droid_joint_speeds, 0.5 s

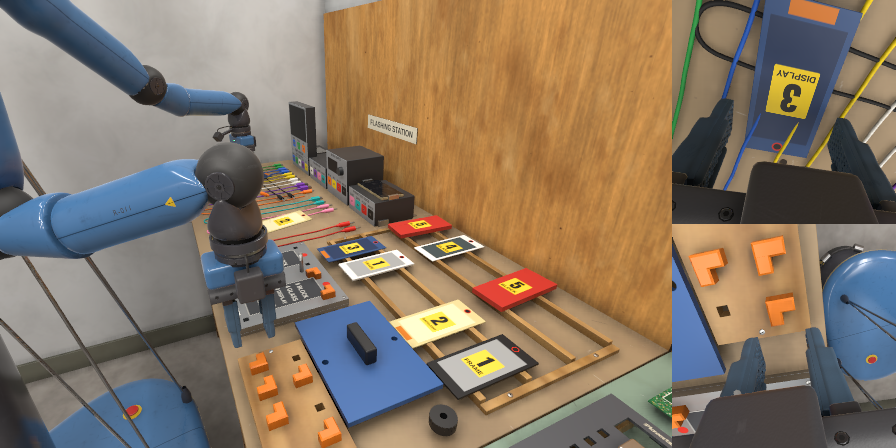R joints 35 -11 119 1 -108 62, 309 -375 52, 0 1 -100, -99 13 0, 35. L joints 27 41 40 0 -82 -21, 591 479 24, 0 0 -100, 11 -99 0, 78. Torso joints 688. Base. Camera 196 -800 405, 46 78 -42, 85 -52 -2

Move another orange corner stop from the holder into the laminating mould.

[0.11, 0.03, -0.13, 0.00, 0.09, -0.11, 0.63, 0.00, 0.00, 0.00, 0.00, 0.00, 0.00, 0.17, 0.000, 0.000, 0.000, 0.000]
